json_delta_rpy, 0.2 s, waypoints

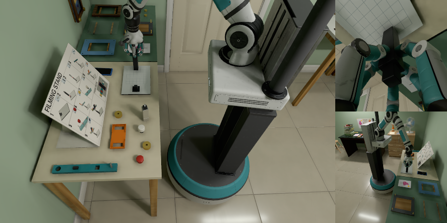R 549 -227 883, 1 0 -100, 15 -99 0, 21, tips 0 -17 145, 18 -3 145, 4 19 144, -7 18 144, -17 -4 145. Base. Camera 290 772 1647, 3 -62 -78, -99 -11 5

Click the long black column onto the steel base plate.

{"arm": {"position": {"x": -1.5, "y": 0.7, "z": -13.8}, "rotation": {"roll": 0.0, "pitch": 0.1, "yaw": 0.0}, "grip": 0.23, "thumb": {"thumb_x": 0.0, "thumb_y": 40.2, "thumb_z": -35.4}, "index": {"index_x": -47.1, "index_y": 12.4, "index_z": -52.0}, "middle": {"middle_x": -21.5, "middle_y": -42.4, "middle_z": -49.1}, "ring": {"ring_x": 23.1, "ring_y": -40.1, "ring_z": -47.1}, "little": {"little_x": 46.9, "little_y": 13.0, "little_z": -52.0}}}
